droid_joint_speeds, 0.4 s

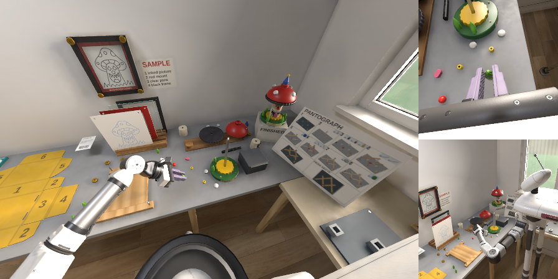R joints -86 75 95 122 70 64 55, 626 -2 859, 7 -70 -71, -100 -10 0, 16. Torso joints 619. Base. Head -16 43. Camera 250 -23 1416, 71 -20 -68, -27 -96 0

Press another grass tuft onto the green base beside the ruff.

[0.38, 0.05, 0.12, 0.28, 0.46, -0.42, -0.77, 1.00, 0.000, 0.000, 0.000, 0.000, 0.00, 0.00]
